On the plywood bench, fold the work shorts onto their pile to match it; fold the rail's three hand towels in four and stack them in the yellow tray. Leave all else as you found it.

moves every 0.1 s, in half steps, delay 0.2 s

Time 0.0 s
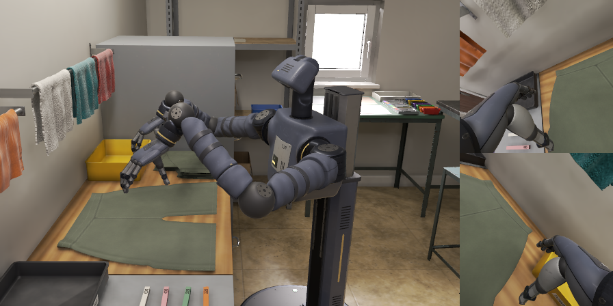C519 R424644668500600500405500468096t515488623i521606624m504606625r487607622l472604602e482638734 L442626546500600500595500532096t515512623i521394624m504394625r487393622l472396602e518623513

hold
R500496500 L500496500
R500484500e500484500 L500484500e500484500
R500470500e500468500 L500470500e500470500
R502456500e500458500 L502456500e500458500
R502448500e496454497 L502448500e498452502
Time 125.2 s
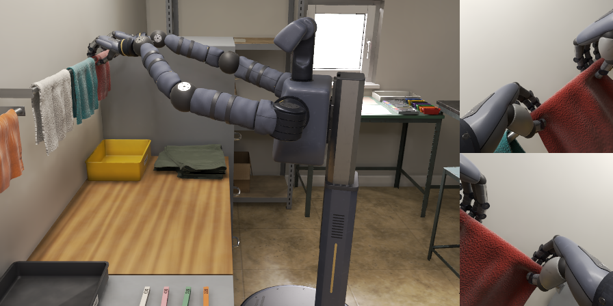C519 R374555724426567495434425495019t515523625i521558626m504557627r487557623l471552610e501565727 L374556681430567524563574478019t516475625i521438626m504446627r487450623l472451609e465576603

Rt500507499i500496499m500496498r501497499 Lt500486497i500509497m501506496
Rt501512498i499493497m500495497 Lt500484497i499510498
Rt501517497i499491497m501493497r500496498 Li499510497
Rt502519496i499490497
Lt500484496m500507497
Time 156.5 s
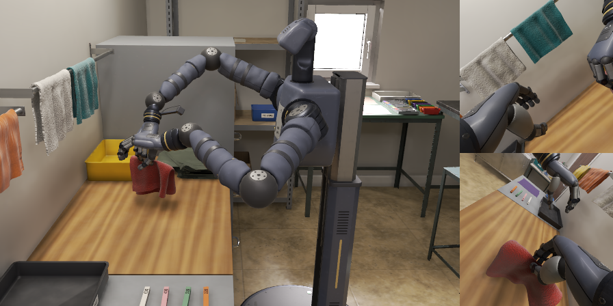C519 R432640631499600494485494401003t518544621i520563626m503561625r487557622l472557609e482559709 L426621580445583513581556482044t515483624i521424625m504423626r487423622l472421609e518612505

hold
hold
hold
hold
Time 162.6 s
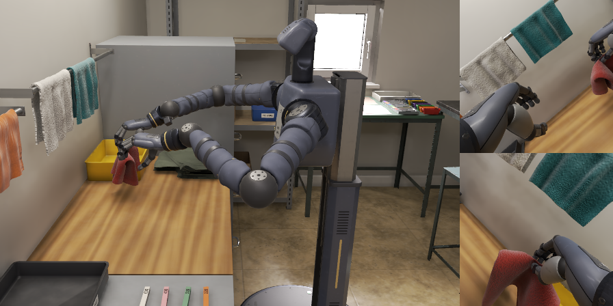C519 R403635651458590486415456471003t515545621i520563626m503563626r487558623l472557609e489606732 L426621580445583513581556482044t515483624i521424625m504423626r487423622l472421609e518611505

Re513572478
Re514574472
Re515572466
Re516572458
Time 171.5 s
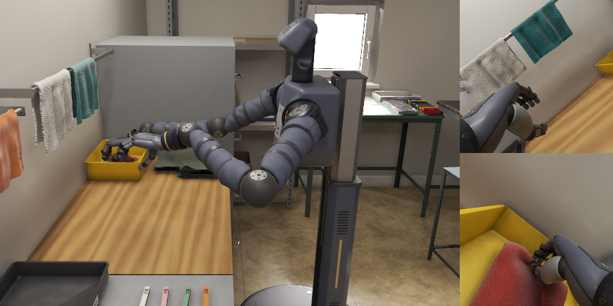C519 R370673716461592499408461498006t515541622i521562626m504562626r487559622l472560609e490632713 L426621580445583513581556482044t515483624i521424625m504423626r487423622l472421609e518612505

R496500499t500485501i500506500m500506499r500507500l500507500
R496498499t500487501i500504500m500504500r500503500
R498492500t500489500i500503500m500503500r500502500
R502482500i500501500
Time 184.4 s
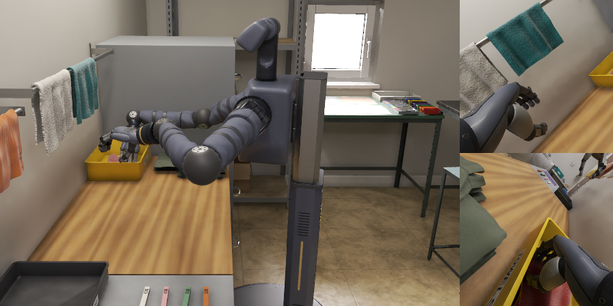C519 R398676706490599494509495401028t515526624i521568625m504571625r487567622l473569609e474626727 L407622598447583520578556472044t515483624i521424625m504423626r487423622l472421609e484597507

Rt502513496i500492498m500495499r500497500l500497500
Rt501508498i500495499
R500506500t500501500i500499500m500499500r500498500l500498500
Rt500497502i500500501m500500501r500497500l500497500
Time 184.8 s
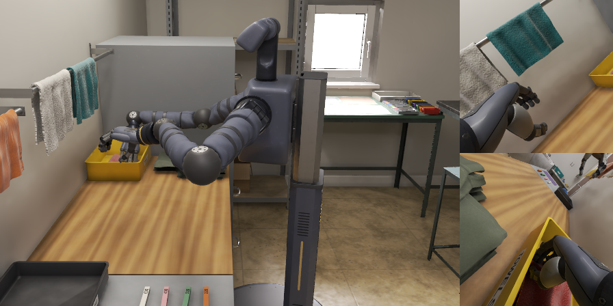C519 R398676706490599494509495401010t516539621i521561623m504565624r487564622l473566609e474626726 L407622598447583520578556472044t515483624i521424625m504423626r487423622l472421609e484597507

Rt500495502i500501501
hold
R500506500r500497500l500498500
Rt500498501i500500501m500499500
Rt500504500i500497500m500498500
Rt501511497i500493498m500496499
R500508502t501509497i500494498r500498500l499499500
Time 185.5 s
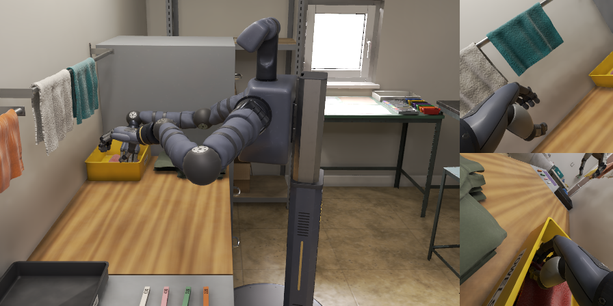C519 R398676706490599494509495401012t516536622i521561625m504564624r487560622l473562609e474626726 L407621598447583520578556472044t515483624i521424625m504423626r487423622l472421609e484597507

Rt501509497i500493498m500496499l499498500
R500506500t501513495i500491497m500495499r500498500
Rt502516494i499489497m500495499
Rt502518492i499488496m500495498r501498499l500499500
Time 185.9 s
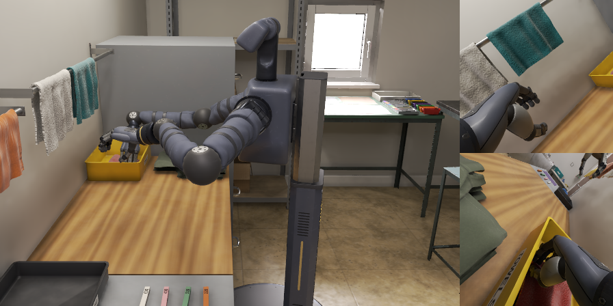C519 R398676706490599494509495401005t516540622i521559624m504561624r487559622l472560609e474626726 L407621598447583520578556472044t515483624i521424625m504423626r487423622l472421609e484597507

Rt502519492i499487496m500494498l500499500
R500506502t502519492r500497500l500498500
Rt502519492i499486495m501494498
Rt502520491m501493498r500497500l500498500
Ri500485495
hold
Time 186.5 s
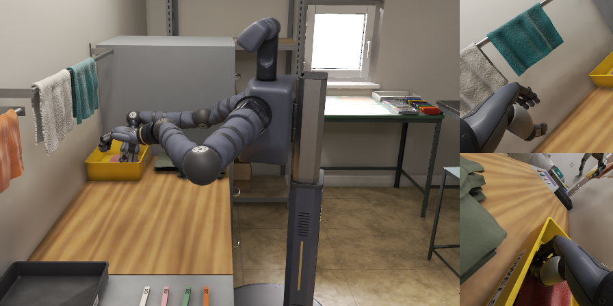C519 R398676706490599494509495401003t516541622i520558625m504559624r487556622l472557609e474626726 L407621598447583520578556472044t515483624i521424625m504423626r487423622l472421609e484597507

Rt502521491r500498499l500499500
Ri499485494m500493497r500497499l500498500
R502506502
Rt502522490
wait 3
Ri498484494
R500498502500500500500
R500492502m500492497
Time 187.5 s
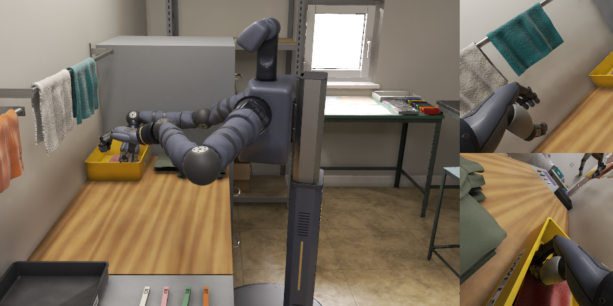C519 R398676706490599494509495401002t516541622i522558625m504559625r487554622l472555609e474626726 L407621598447583520578556472044t515483624i521424625m504423626r487423622l472421609e484597507

R496480501r500498500l500499500
R494466501t502523490
R492456501r500498500
R492454501499502504500m501492497
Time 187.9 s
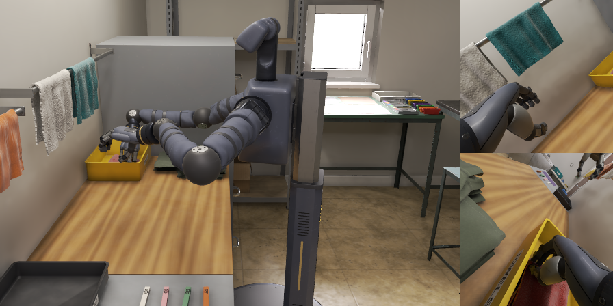C519 R397672706490599494509495401002t516541623i521558626m504558625r487553622l472554609e473625727 L407622598447583520578556472044t515483624i521424625m504423626r487423622l472421609e484597507

R490454501499504506500i499483493l500499500
R490456503501504506500t502523489
R488456500501504506500r500499500
R486456500499504506500
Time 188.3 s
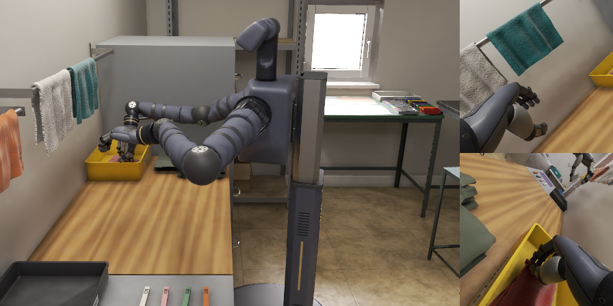C519 R395662706487599494507495400002t516541623i522558626m504558625r487552622l472553609e473622729 L407621598447583520578556472044t515483624i521424625m504423626r487423622l472421609e484597507

R486456500499504506500
R484456500499504506500
R486462500499504506500
R488472498499504504500
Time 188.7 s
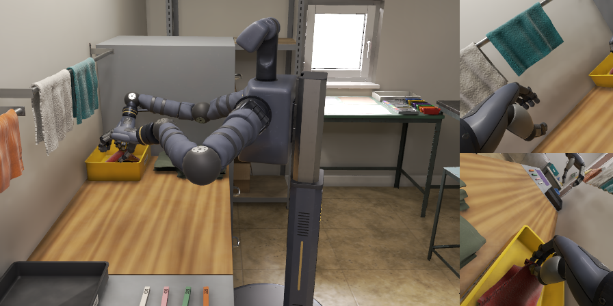C519 R392653706482598494504495400002t516541623i523557626m504558625r487551622l472553609e472619729 L407622598447583520578556472044t515483624i521424625m504423626r487423622l472421609e484597507

R492482499499502504500
R496492499
hold
hold
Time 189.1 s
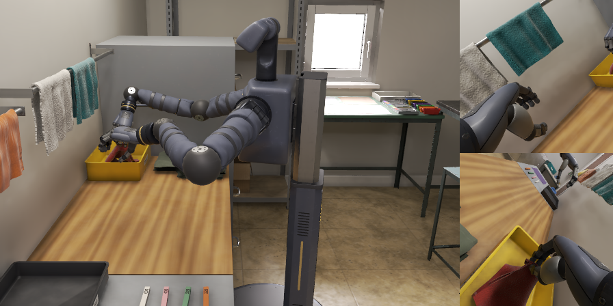C519 R390649706479598494503495400002t516541623i523557626m504558625r487551622l472553609e471618729 L407622598447583520578556472044t515483624i521424625m504423626r487423622l472421609e484597507

hold
hold
hold
hold
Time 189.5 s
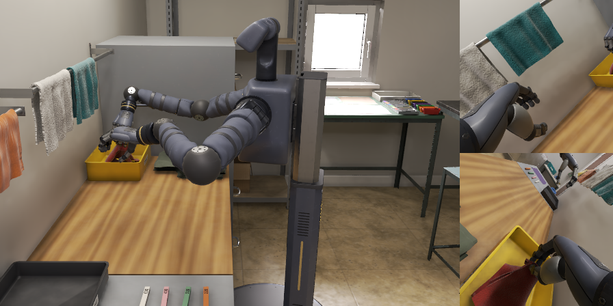C519 R390649706479598494503495400002t516541623i523557626m504558625r487551622l472553609e471618729 L407622598447583520578556472044t515483624i521424625m504423626r487423622l472421609e484597507

hold
R500484500500502500500 L501500494
R500466500 L500500488498498498500
R502444500500504500500 L499498480
R504432499 L500496474499498496500
R504428499500504500500 L500498472499496496500
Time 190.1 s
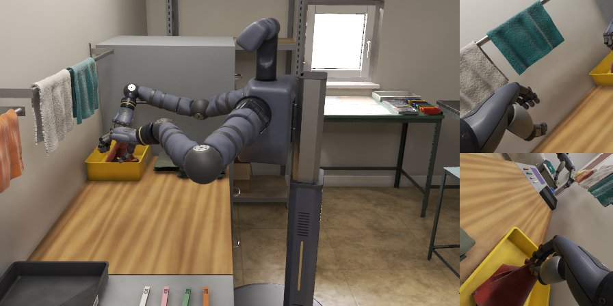C519 R390642706479598494501495400002t516541623i523557626m504558625r487551622l472553609e471615730 L407621596448583519579555472044t515483624i521424625m504423626r487423622l472421609e485595506

R506430499502504500500 L498498471499496496500
R506434499502506500500 L498500473499496496500
R508436497500506500500 L498500471499496496500
R510438497498506500500m500491496 L498500471497498495500
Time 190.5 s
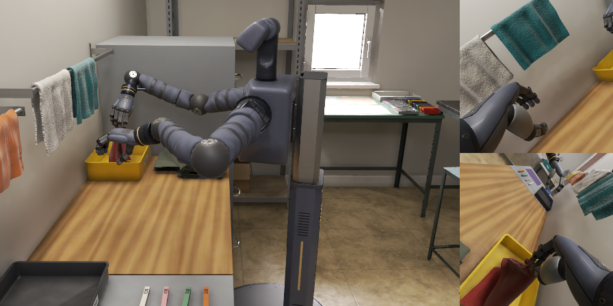C519 R391627706479598496498495400002t516541623i523557626m504558625r487551622l472553609e470610731 L407621590450585516581552474044t515483624i521424625m504423626r487423622l472421609e490591504

R513438496500506498500 L498502471497498495500
R520436489500508498500e502478512 L498504469499498496500
R527436478500508498500 L497508467499498494500
R535436469498508498500i497483493 L497510467499498496500
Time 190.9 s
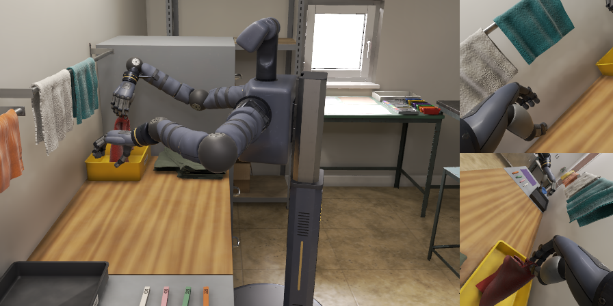C519 R394614705480598497493495400002t516541623i523557626m504558625r487551622l472553609e469605733 L406622583453587514583549475044t515483624i521424625m504423626r487423622l472421609e495586503

R538440463498510498500 L496512469499498496500
R536446459500510498500t503524489e505488511 L496514469499496496500
R532458456501508496500e506484513 L498514471499496496500
R525474453498508498500 L499514478499498496500
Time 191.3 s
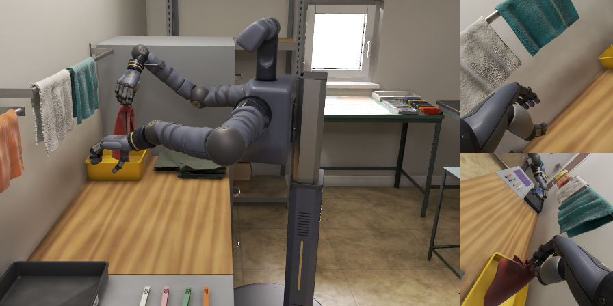C519 R401601697481598498486495401002t515541623i521557626m504558625r487551622l472553609e470603735 L406624576456589512585546476044t515483624i521424625m504423626r487423622l472421609e499582502

R517488452498508498500 L499512480499498496500
R511496449498508498500l500499500 L499510482
R507500449500508500500 L501508482499500496500
R506502444500508500500 L500508484499500496500
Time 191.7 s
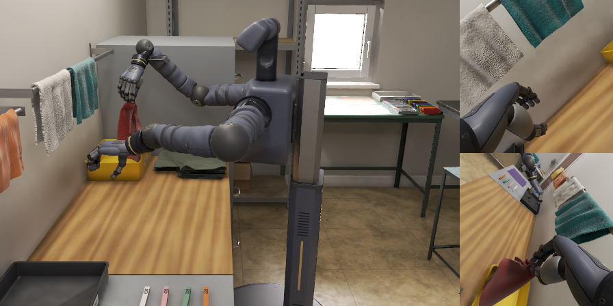C519 R405598687482598499480495402002t515541623i521557626m504558625r487551622l472553609e469603734 L405627572458590511587543477044t515483624i521424625m504423626r487423622l472421609e501580502

R506502440500508500500 L500506486
R505504436500508500500 L500508486500498498500
R505506434500508500500 L500508486501498496500
R506508430500508502500e489502476 L500508488499498496500
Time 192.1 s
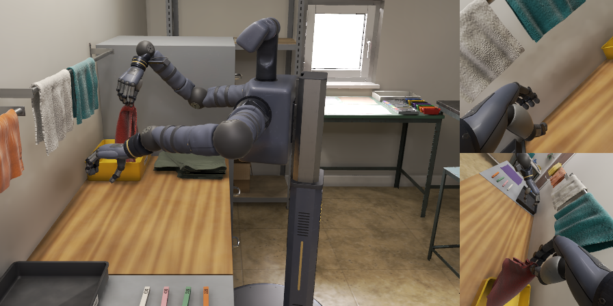C519 R407598674482598500474495404002t515541623i521557626m504558625r487551622l472552609e467605729 L405629569460591511588541477044t515483624i521424625m504423626r487423622l472421609e503578502

R504512426500508502500e492494485 L501506490
R505516424498508500500e491494481 L501506494498500498500
R505518424498508500500 L501506494499500496500
R503516436500506500500
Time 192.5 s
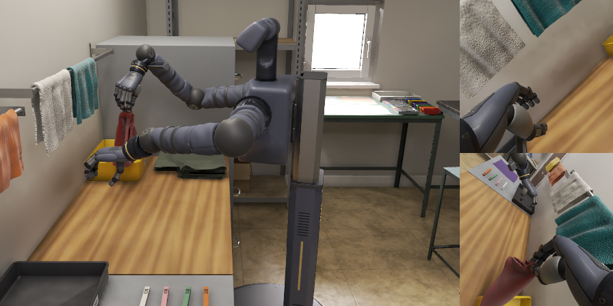C519 R407601661482598501469495405002t514541623i521557626m504558625r487551622l472552609e465604726 L406630566462592510589539477044t515483624i521424625m504423626r487423622l472421609e503578502

R500514454500504500500 L500504498
R499508476 L500502500
hold
hold
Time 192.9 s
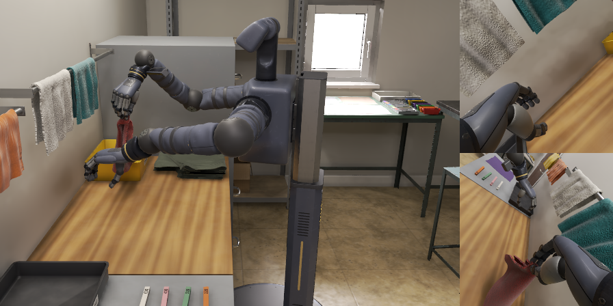C519 R408604648482598502465495406002t514541623i521557626m504558625r487551622l472552609e463605719 L406631565463593509590538477044t515483624i521424625m504423626r487423622l472421609e503577502

hold
hold
hold
hold
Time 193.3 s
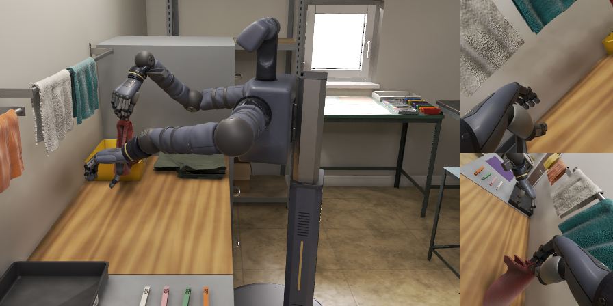C519 R408604648482598501465495406002t514541623i521557626m504558625r487551622l472552609e463605719 L406631566463593509590538477044t515483624i521424625m504423626r487423622l472421609e503577502

hold
hold
hold
hold
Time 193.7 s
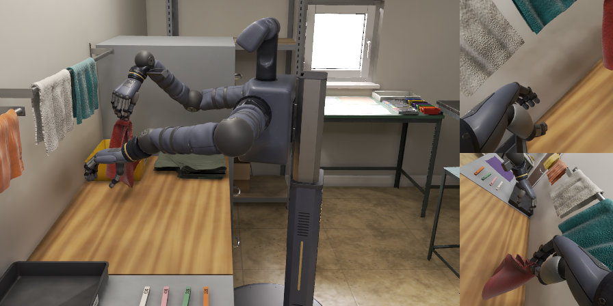C519 R408604648482598501465495406002t514541623i521557626m504558625r487551622l472552609e463605719 L406631566463593509590538477044t515483624i521424625m504423626r487423622l472421609e503577502

hold
hold
hold
hold
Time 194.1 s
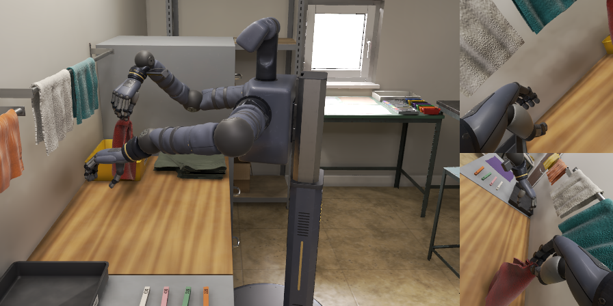C519 R408604648482598501465495406002t514541623i521557626m504558625r487551622l472552609e463605719 L406631566463593509590538477044t515483624i521424625m504423626r487423622l472421609e503577502

hold
hold
hold
hold
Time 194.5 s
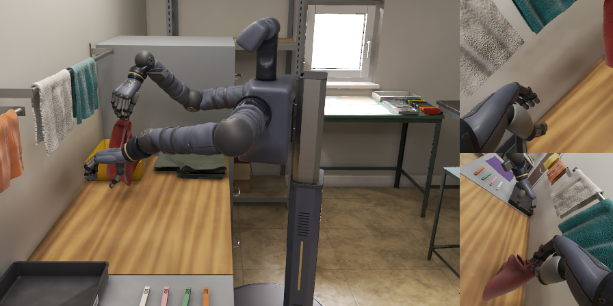C519 R408604648482598501465495406002t514541623i521557626m504558625r487551622l472552609e463605719 L406631566463593509590538477044t515483624i521424625m504423626r487423622l472421609e503577502

hold
hold
hold
hold
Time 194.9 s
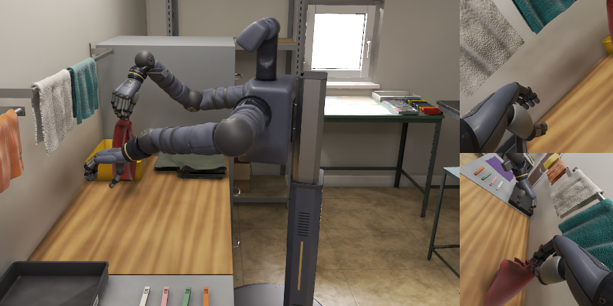C519 R408604648482598501465495406002t514541623i521557626m504558625r487551622l472552609e463605719 L406631566463593509590538477044t515483624i521424625m504423626r487423622l472421609e503577502

hold
hold
hold
hold
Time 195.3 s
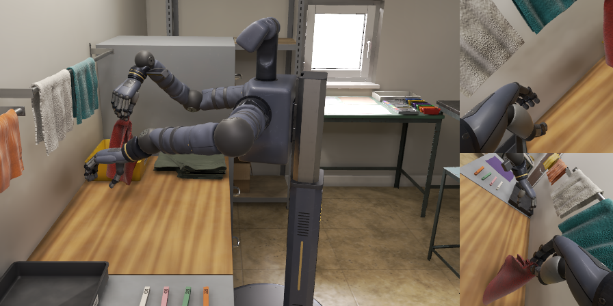C519 R408604648482598501465495406002t514541623i521557626m504558625r487551622l472552609e463605719 L406631566463593509590538477044t515483624i521424625m504423626r487423622l472421609e503577502

hold
hold
hold
hold
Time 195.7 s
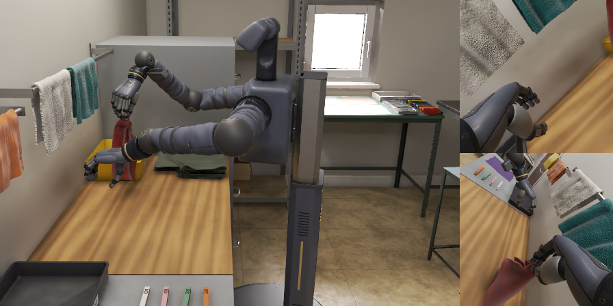C519 R408604648482598501465495406002t514541623i521557626m504558625r487551622l472552609e463605719 L406631566463593509590538477044t515483624i521424625m504423626r487423622l472421609e503577502

hold
hold
hold
hold
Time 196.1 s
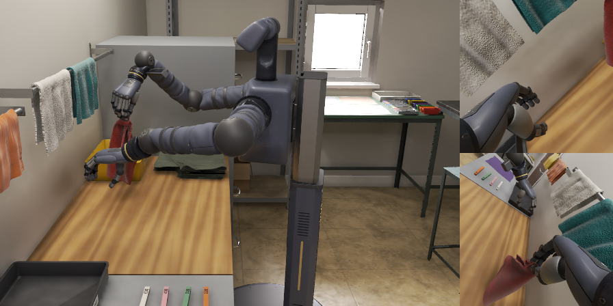C519 R408604648482598501465495406002t514541623i521557626m504558625r487551622l472552609e463605719 L406631566463593509590538477044t515483624i521424625m504423626r487423622l472421609e503577502

hold
hold
hold
hold
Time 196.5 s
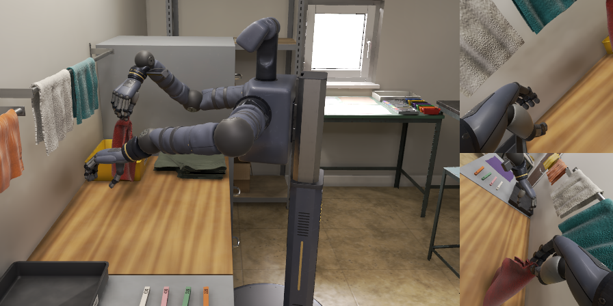C519 R408604648482598501465495406002t514541623i521557626m504558625r487551622l472552609e463605719 L406631566463593509590538477044t515483624i521424625m504423626r487423622l472421609e503577502

hold
R500500486500504500500 L501500490
R500500470498508500500 L501502480
R499498451496512501500 L501504468
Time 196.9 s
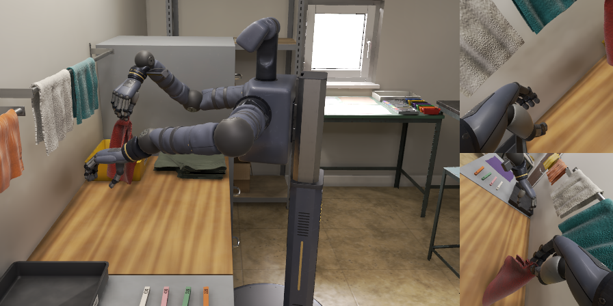C519 R408604647482598501464495407002t514541623i521557626m504558625r487551622l472552609e463605718 L406631565463593509590538477044t515483624i521424625m504423626r487423622l472421609e503577502

R496500439494514501500 L501506462
R495502435494514501500 L502506460
R495502437494514501500 L502506460
R495502439494516501500t504524489 L501504464
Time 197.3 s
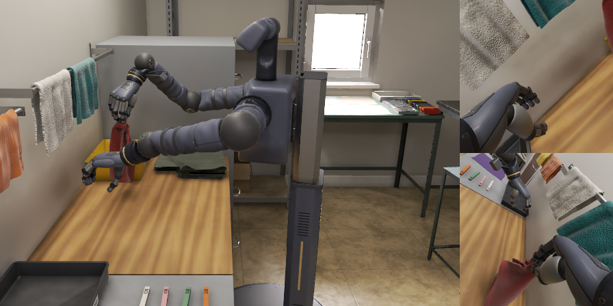C519 R407604635482598499456491411002t514541623i521557626m504558626r487551622l472552609e461605711 L406633557463593509590538477044t515483624i521424625m504423626r487423622l472421609e507573503

R495502437492516501500e492488469 L501504466
R495504437492514501500e491472477 L501504466
R492504440494514501500e492458485 L501502468500498498500
R492504440494516501500e493454481 L500502470
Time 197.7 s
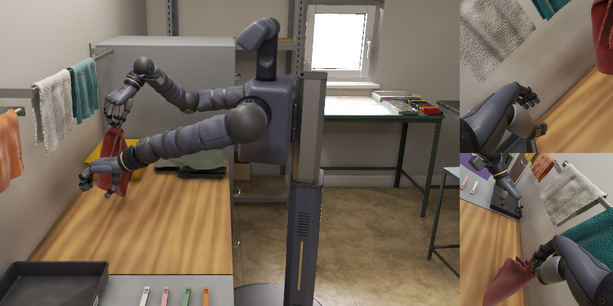C519 R405605622482598497446487417002t514541623i521557626m504558626r487551622l472552609e459602704 L406634550463593509590538477044t515483624i521424625m504423626r487423622l472421609e510569503

R492504442492516501500i499483493e495456481 L500500470500500500500
R492508440492516501500e495458475 L502500472
R491510438494516501500r500499500e499452467 L502500474
R487514434494518503500e498454455 L502500474
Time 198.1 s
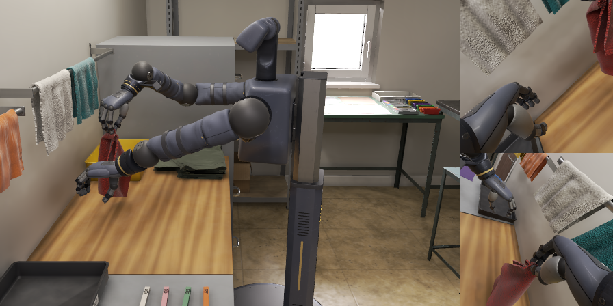C519 R403606609481598494437483424001t513541623i521557626m504558626r487551622l472552609e457592699 L406634543464593509590537478044t515483624i521424625m504423626r487423622l472421609e512566504

R485520431494520503500e501458448 L500500474
R485528433494520503500e504464444 L499500476
R486530441494518503500e506470446 L501500480
R489534460494516503500e505486462 L502500484
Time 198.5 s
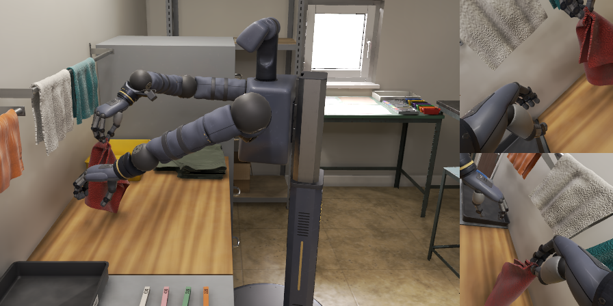C519 R400611594478597493427479435001t513541623i521556626m504558626r487550622l472552609e458583688 L406634538464593509590537477044t515483624i521424625m504423626r487423622l472421609e512563505

R497536481494516501500e501508478 L501500492
R505538507494512499500e497520508
R517544525492506497500
R522548542492504497500
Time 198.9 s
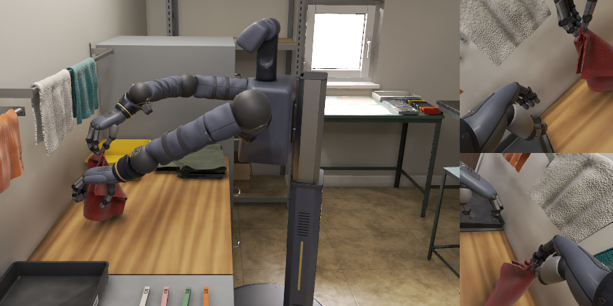C519 R399617589477597491421476443001t513541623i521556626m504559626r487550622l472552609e458582683 L406634535464593509590537478044t515483624i521424625m504423626r487423622l472421609e513562506

R526548548493504495500
R526544546
R526544542
R527542540
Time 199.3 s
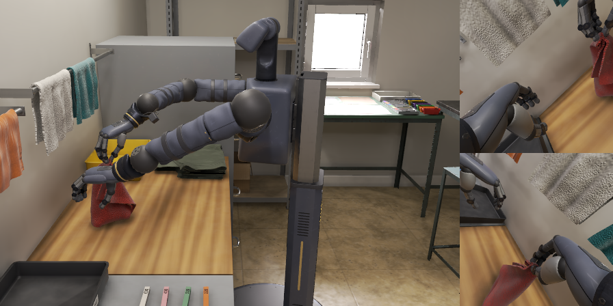C519 R404628598479597487419475447001t513541623i521556626m504559626r487550622l472552609e457590696 L406634536464593509590537478044t515483624i521424625m504423626r487423622l472421609e513561506

R524540542
R524540544
R524540544
R524542542
